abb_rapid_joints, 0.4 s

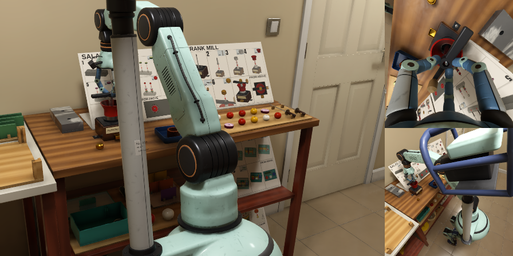R joints -4 25 65 -1 80 3, 555 35 165, 0 -1 -100, 100 1 0, 20, tips 0 -26 147, 13 8 146, -11 7 146. Torso joints 192. Base. Camera -824 517 600, 80 -48 -37, -50 -86 4
MoveAbsJ [-3.9,24.5,65.1,-1.0,79.5,3.4], vmax, fine, tool0;
g_MoveTo 20.4;
Set_thumb [0.0,-26.4,146.5];
Set_index [12.9,8.0,146.3];
Set_middle [-11.0,6.9,146.2];
Set_torso [191.5];
Set_base [0.0,0.0,0.0];

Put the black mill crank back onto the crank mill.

MoveAbsJ [-3.9,24.8,66.8,-1.1,77.6,3.4], vmax, fine, tool0;
g_MoveTo 5.4;
Set_thumb [0.0,-14.2,141.9];
Set_index [1.6,-0.8,139.9];
Set_middle [1.0,-1.5,138.6];
